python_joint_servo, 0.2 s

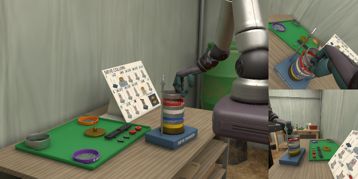R joints 50 25 -5 127 -93 -44 41, 387 -214 220, 18 4 -98, 97 16 19, 2, tips 16 34 124, 21 51 126, 4 52 124, -13 51 122, -27 50 109. Torso joints 775. Base. Camera -113 1058 551, 48 -84 -23, -87 -50 0
arm.servo_j([0.879, 0.429, -0.086, 2.215, -1.620, -0.771, 0.711])
arm.gripper.move(0.002)
arm.move_thumb(0.016, 0.034, 0.124)
arm.move_index(0.021, 0.051, 0.126)
arm.move_middle(0.004, 0.052, 0.124)
arm.move_ring(-0.013, 0.051, 0.122)
arm.move_little(-0.027, 0.050, 0.109)
torso.move(0.775)
base.move(0.000, 0.000, 0.000)

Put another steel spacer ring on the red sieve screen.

arm.servo_j([0.890, 0.429, -0.094, 2.224, -1.629, -0.781, 0.701])
arm.gripper.move(0.000)
arm.move_thumb(0.017, 0.046, 0.120)
arm.move_index(0.021, 0.048, 0.124)
arm.move_middle(0.004, 0.053, 0.125)
arm.move_ring(-0.013, 0.048, 0.120)
arm.move_little(-0.028, 0.050, 0.109)
